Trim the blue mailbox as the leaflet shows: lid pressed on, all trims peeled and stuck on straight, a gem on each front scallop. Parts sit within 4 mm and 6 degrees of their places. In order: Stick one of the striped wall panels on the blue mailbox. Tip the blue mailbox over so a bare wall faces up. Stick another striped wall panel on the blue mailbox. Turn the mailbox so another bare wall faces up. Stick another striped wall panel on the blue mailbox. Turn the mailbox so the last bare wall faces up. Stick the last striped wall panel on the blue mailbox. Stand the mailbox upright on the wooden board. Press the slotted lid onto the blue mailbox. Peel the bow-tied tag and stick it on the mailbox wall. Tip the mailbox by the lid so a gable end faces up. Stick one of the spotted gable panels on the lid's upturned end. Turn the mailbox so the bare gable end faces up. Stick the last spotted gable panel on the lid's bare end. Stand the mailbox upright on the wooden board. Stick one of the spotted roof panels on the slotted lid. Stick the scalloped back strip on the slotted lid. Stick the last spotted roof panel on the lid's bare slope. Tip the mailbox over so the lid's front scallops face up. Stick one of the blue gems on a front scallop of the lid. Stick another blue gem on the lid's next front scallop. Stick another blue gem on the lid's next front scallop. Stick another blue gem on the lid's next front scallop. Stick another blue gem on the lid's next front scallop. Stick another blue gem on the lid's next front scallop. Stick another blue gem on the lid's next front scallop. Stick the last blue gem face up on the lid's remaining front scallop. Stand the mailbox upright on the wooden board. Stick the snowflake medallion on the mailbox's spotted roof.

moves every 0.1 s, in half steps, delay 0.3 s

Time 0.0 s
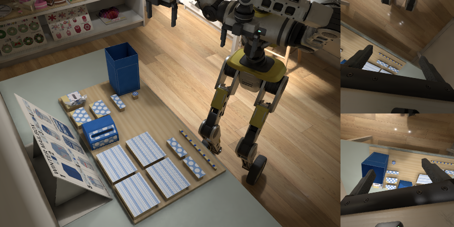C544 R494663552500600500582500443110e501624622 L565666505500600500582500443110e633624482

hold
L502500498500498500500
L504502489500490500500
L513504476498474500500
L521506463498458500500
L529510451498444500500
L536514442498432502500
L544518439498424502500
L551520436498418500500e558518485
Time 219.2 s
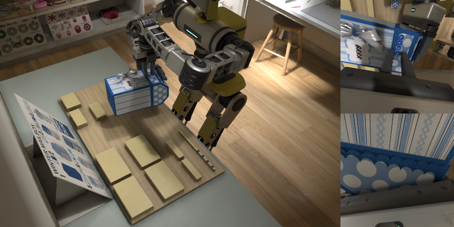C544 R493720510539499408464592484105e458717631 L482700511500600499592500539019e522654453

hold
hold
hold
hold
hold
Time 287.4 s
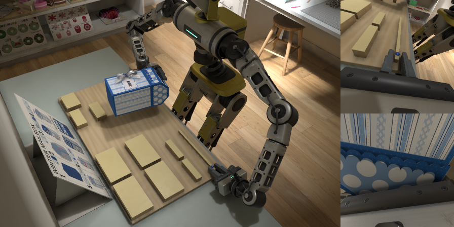C544 R493720510539499408464592484105e458716631 L544748432448533579584500555019e596684439

L502488500457500472500
L504486499446500465500
L504484497440502460500
L501486496435502457500
L501490496433500457500
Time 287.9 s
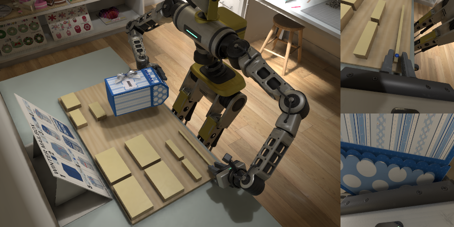C544 R493720510539499408464592484105e458717631 L544747432454554571584500554019e605677441

L504494497437500459500
L504496497442500462500
L501498496453498472500
L499500496469498480500
L502500498484500488500
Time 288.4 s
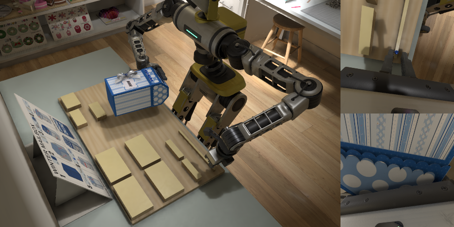C544 R493720510539499408464592484105e458717631 L545743432487597520584499554019e615669448

L502500500493500495500
L502500500
hold
hold
hold
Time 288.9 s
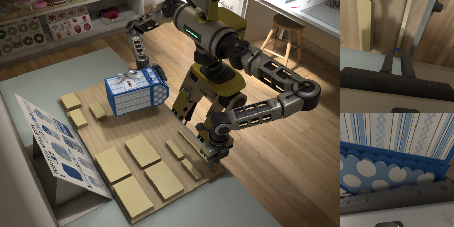C544 R493720510539499408464592484105e457716631 L545743431500600500584500555019e613669447

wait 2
L498510500
L498518502
L498522502
L498520502
L500512500
L500504498500500500489
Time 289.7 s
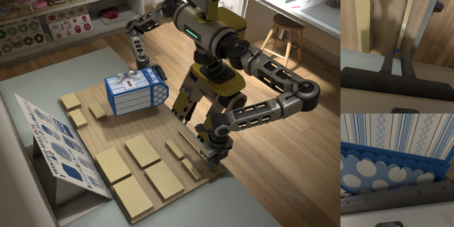C544 R493720510539499408464592484105e458716631 L545745431500600500584500555019e612670446

hold
hold
hold
L500500500500502500497
L500498500500500500506
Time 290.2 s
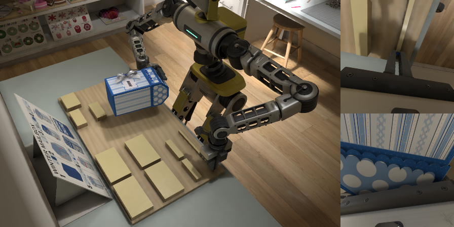C544 R493720510539499408464592484105e458716631 L545748431500600500584500555009e612670446

L500496500500500500500
L500490502
L497480505
L488462514
L479446525500502500500
L464432542500504500500
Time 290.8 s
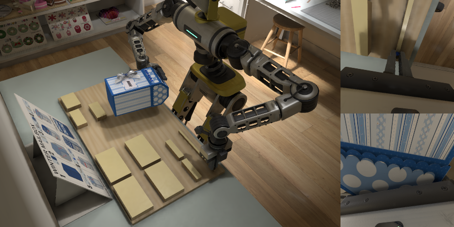C544 R493720510539499408464592484105e458716631 L545747432500600500584500554009e612670446

L450426558500506500500
L440426572500506500500
Re500500498 L433428579502506498500e425516460
L429432581502506498500e405514457
L427434581500506500500e389504460
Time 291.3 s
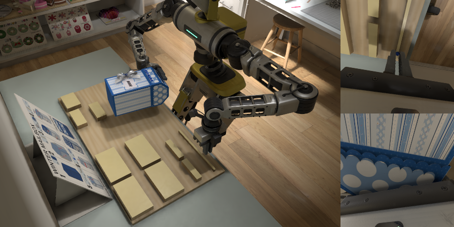C544 R493720510539499408464592484105e458717631 L537732440500600499585501552009e609671444

L428442585500506500500
L426442586500506500500
Re502500500 L424446588502506500500e363478492
L424450590502506500500e366454508
L424456590500506500500e376438520
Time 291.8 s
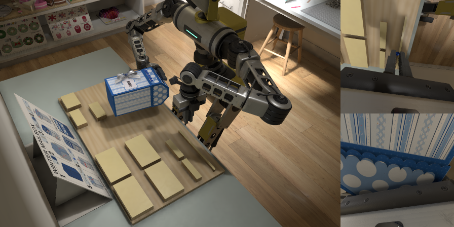C544 R493720510539499408464592484105e457717631 L518713462500600499588500547009e582673434

L424462590500506500500e382442534
L428472585502506502500e397450541
L434482576502506502500e416454545
L452490556
L469496535500502502500
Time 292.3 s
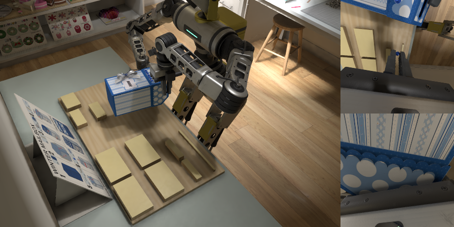C544 R493720510539499408464592484105e458717631 L498700487501600499591499542009e547661437

L484498516
hold
L500500500
hold
hold
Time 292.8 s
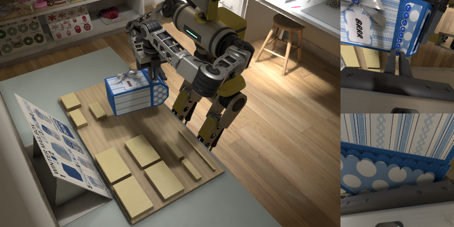C544 R493720510539499408464592484105e457717631 L487698500501600499592500540009e531655445

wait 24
L500506500
L500512500
L500516500
L500514500
L500508500
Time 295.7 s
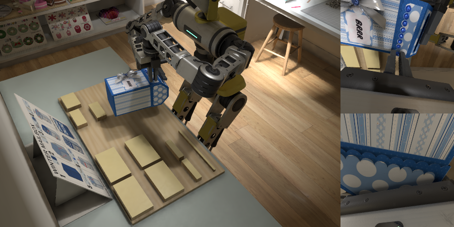C544 R493720510539499408464592484105e457717631 L487698500500600500592500540009e532655445

L500504500500500500510
hold
hold
hold
L500498500
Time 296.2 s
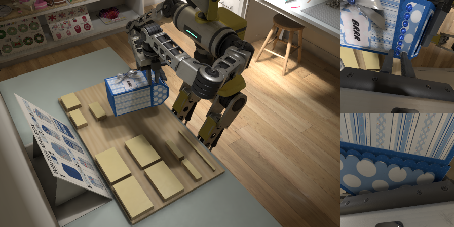C544 R493720510539499408464592484105e457717631 L487701500501600499592500540019e531657445

L500492500
L500486500
L509492505
L517502508
L517508506
L511510504
hold
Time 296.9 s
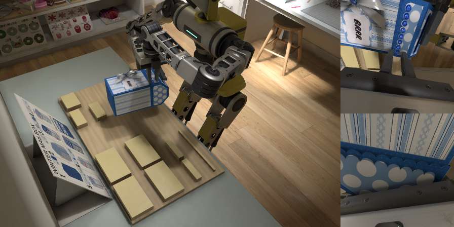C544 R493720510539499408464592484105e457717631 L487699500500600499592500540019e532656445

hold
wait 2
L500504502
hold
L502506502
hold
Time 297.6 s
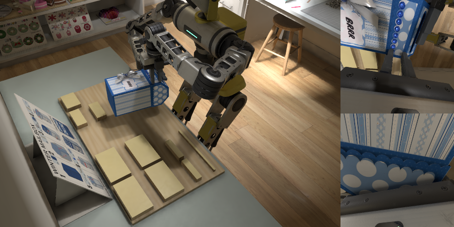C544 R493720510539500408464592485105e457717631 L490701501500600499592500540019e532656445

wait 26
L502494500
L507484495
R502496498501500494500 L517468479
R502494498506500487500 L532456459500500500540
R503478493513500476500 L551452436500500500540e580476470
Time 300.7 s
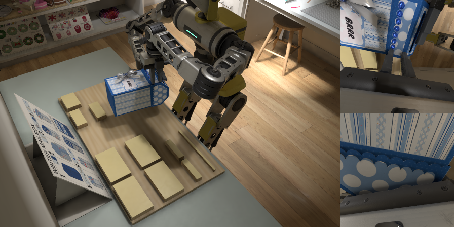C544 R493720510539499408464592484105e457716631 L490700501500600499592500540019e532656444

R503460490517500463500 L565454418500500500534e608472468
R502440486521498450500 L575462406e623494468
R502428484526498442500 L581472403e622520474
R499434482529498437500 L575484408e613528483
R499448480529498437500 L567494417
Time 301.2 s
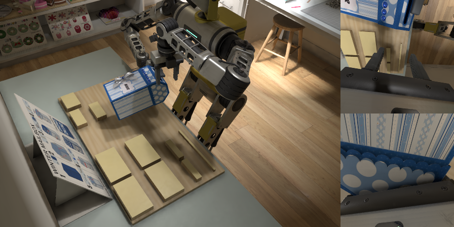C544 R494715508539500408482598492105e452712628 L500689488500600499592500540060e550651438

R497458478529498435500 L550500438
R497466478529498435500 L531504461
R493468479529498435500 L514502482
R491470477529500437500 L503500493
R491476479526500444500 L500500498
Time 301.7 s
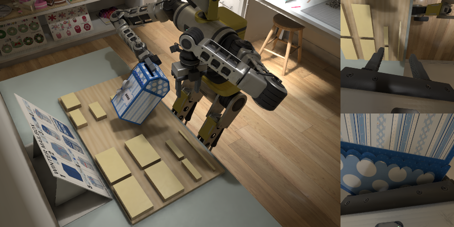C544 R494698503541501409545587521105e441698619 L519686465500600500592500540060e578658434

R493488483520500455500
R494502487513500468500
R495514493509500478500
R497520496504500489500
R500520498501500496500
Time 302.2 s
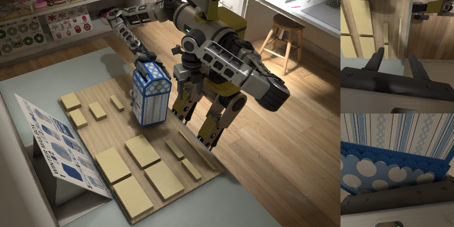C544 R492693497542500409580546537105e438693613 L520686463500600500592500540060e580659434

R500514500
R500508500500500500510
R500504500
hold
hold
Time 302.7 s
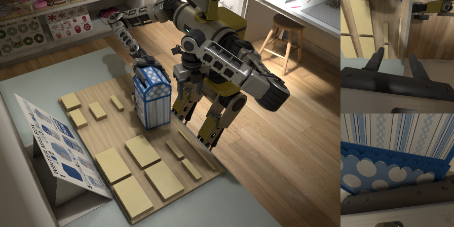C544 R491697497542500409584539539105e439697613 L520686463500600499592500540060e580659434

hold
R502494502
R503488504
R502484512
R498480525
R487480546
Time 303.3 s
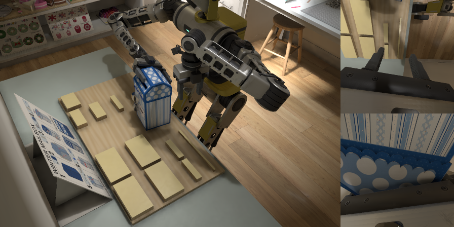C544 R491697497542500409584539539110e439697613 L520686463500600499592500540060e580659434

R477484566
R467492580
R462498584501498504500
R459504579506498513500
R457512567512496525460
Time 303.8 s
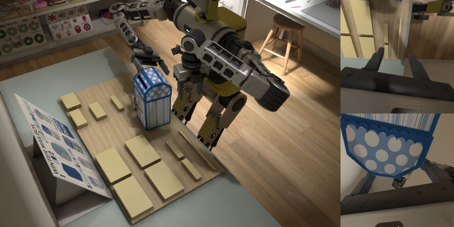C544 R488692509542500409584539539110e440691624 L520686463500600500592500540060e580659434

R460524546517494536460e522434541
R464536528523492545460e513450516
R464548517526488555472e499456494
R463560511532484564500 L500500500
R465570507536478569500e475438455
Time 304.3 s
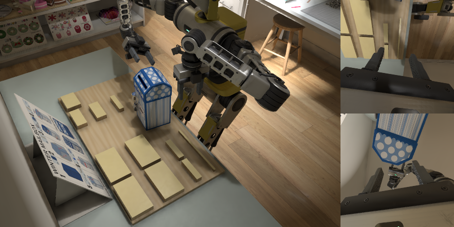C544 R477696526543518411573551545068e449673645 L520686463500600499592500540060e580659434

R468576505540472569500e468442434
R475580506542466567500e466446418
R479580509542460563500e468452408
R481576511545456558500e469464399
R484574513548452552500e476466380
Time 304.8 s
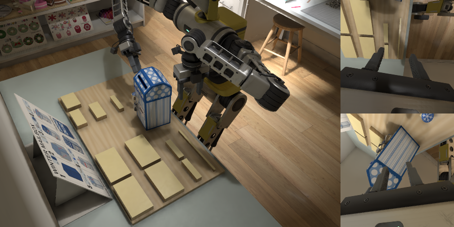C544 R469713529533567434524562575042e444659637 L520686463500600499592500540060e580659434

R488570512547452546500
R490564512544454538500
R492552511539460529500
R495536509529472520500
R497522505518484512500
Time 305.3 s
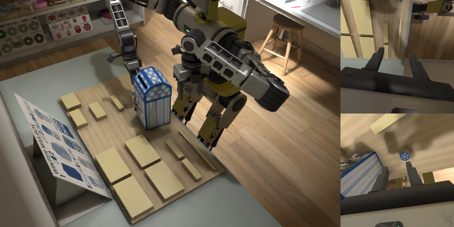C544 R465732531514596475469528591042e438648607 L520686463500600499592500540060e580659434

hold
R500502500502498500500
hold
R502500500500500500500
hold
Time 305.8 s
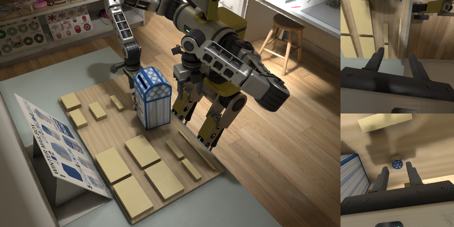C544 R463741533500600500446500584042e438647589 L520686463500600499592500540060e580659434

hold
R500506500
R500512500
R500520500
R500524500e493522495
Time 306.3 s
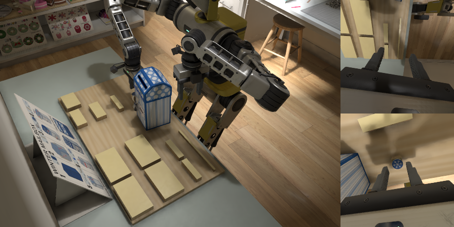C544 R463741533500600500446500584042e438647589 L520686463500600499592500540060e580659434

R500520500e493526497
R500514500e493520505
R500508500e496514503
R500502500500500500481
hold
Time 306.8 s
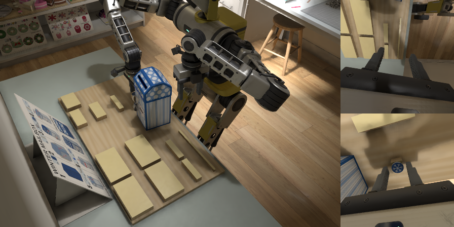C544 R463746533500600500446500584042e437651588 L520686463500600499592500540060e580659434

hold
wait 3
R500498500
R500490500
R500480498500496500500
R497466494500484500500
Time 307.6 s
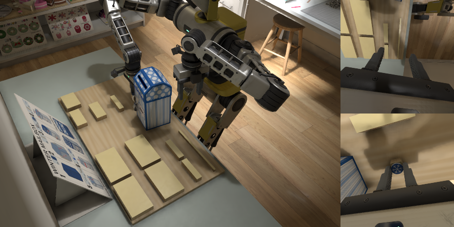C544 R463746533500600500446500584027e437653588 L520686463500600499592500540060e580659434

R493450491500468500500
R488434486500448500500
R485422480500428500500
R486416474500414500500
R485414468500406500500
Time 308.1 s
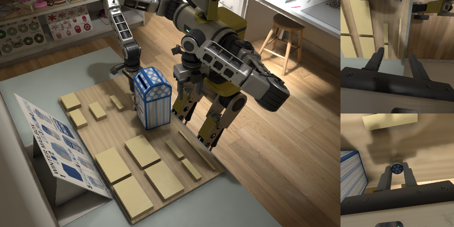C544 R463739532500600500436500577027e437650590 L520686463500600499592500540060e580659434

R489416463500404500500
R492418461500404500500e512478482
R498418458500404500500
R503420453500402500500
R511428448500402500500
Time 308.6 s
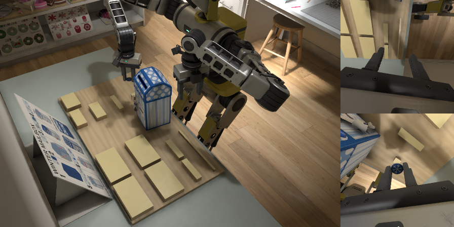C544 R459717525500600500400500509027e439644592 L520686463500600499592500540060e580659434

R520434444500404500500
R534442442500404502500
R546452445500404502500e527490437
R560466453500404500500e528492441
R569478462500404500500e525498448
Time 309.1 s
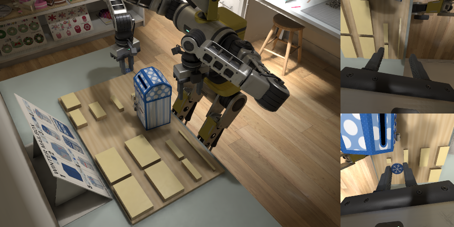C544 R461696512500600500431500427027e443640581 L520686463500600499592500540060e580659434

R571490475500412500500e522504456
R567498488500424500500e517506467
R552502496500442498500e509506478
R535502501500462498500
R518502501500482500500
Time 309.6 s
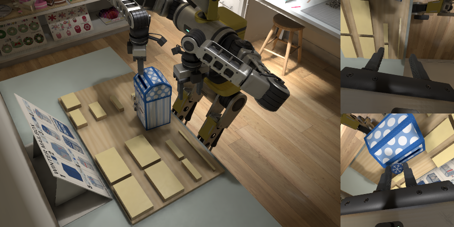C544 R477687500499600500512500401027e450639566 L520686463500600499592500540060e580659434

hold
hold
R498500500
hold
hold
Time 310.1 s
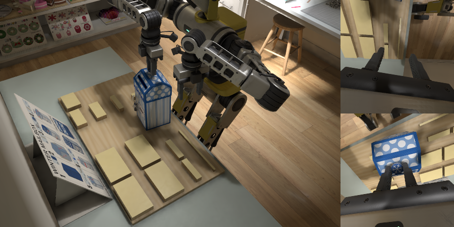C544 R486688500499600500542500409027e451640562 L520686463500600499592500540060e580659434

R502510500
R504518497
R504522497498500498500
R502520498
R500512500
R500502500500500500515
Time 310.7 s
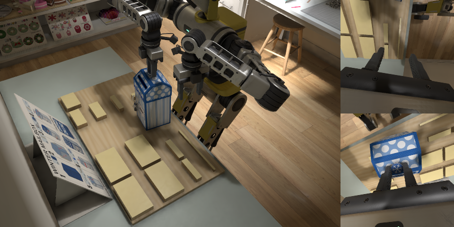C544 R486690499499600500542500409027e451641562 L520686463500600499592500540060e580659434

hold
hold
R500502500
hold
R500496500
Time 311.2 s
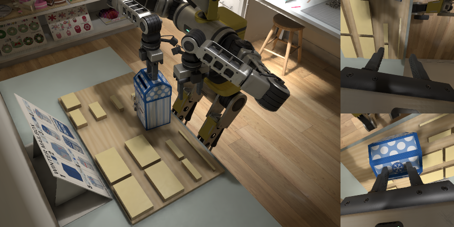C544 R486692499500600499542499409042e450642562 L520686463500600499592500540060e580659434

R502488498
R506488489
R509496480
R511504476
R511508476
R508508485
R503508493
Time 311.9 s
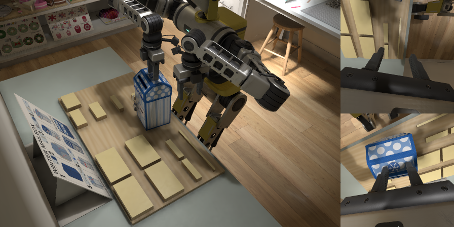C544 R487690496500600499542499409042e452642560 L520686463500600499592500540060e580659434

R500508498500500500500
hold
hold
R500500498
R496494499498504498500
R480482499495512497500
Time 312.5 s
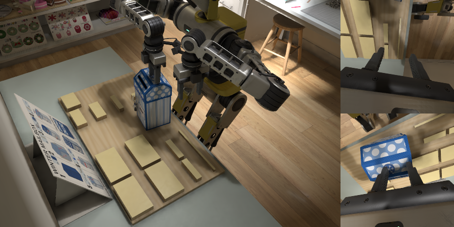C544 R488691494500600500542500409043e454642557 L520686463500600499592500540060e580659434

R459470498495524495518
R435468495492538489500
R414472494492550485500
R402478494491560483500
R400484492493568479500
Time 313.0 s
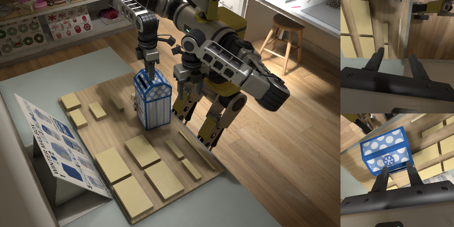C544 R482687493503600497530496405056e453641560 L520686463500600499592500540060e580659434

R404492490494572475500
R408498491496574472500e482514527
R414502492498570472500
R426502493498562474500
R447504494499546480500
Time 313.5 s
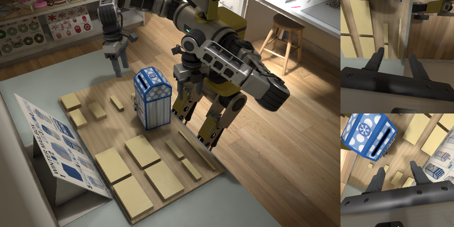C544 R457682491517597484468490406060e445645570 L520686463500600499592500540060e580659434

R465502497500530486500
R484500498501516494500
hold
hold
R500500500
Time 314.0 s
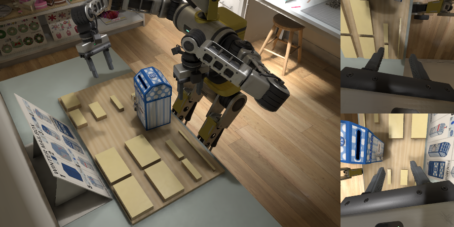C544 R442683490526593474431500428060e442648573 L520686463500600499592500540060e580659434

hold
hold
hold
hold
hold
